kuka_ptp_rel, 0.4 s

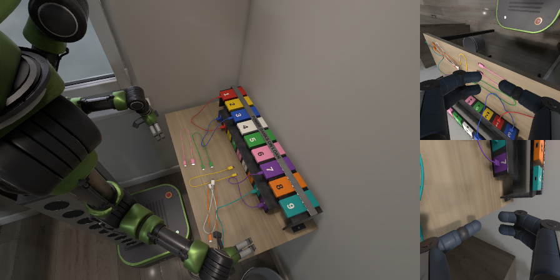R joints 46 -13 108 13 -92 -50, 417 -402 98, 78 14 -61, 62 -3 79, 25, tips 0 -22 130, 12 21 130, -12 20 131. L joints -3 -46 135 -9 -78 -78, 229 157 117, 24 -53 -82, 0 84 -54, 25, tips 0 22 130, 12 -20 130, -12 -21 131. Torso joints 728. Base. Camera 254 -455 910, 20 54 -82, 94 -33 1

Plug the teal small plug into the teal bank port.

R: PTP_REL {A1 16.21, A2 -1.75, A3 -1.06, A4 0.12, A5 -0.96, A6 -16.42}
R: GRIP(25.5)
L: PTP_REL {A1 0.18, A2 -0.05, A3 0.01, A4 0.05, A5 0.08, A6 -0.18}
L: GRIP(25.2)
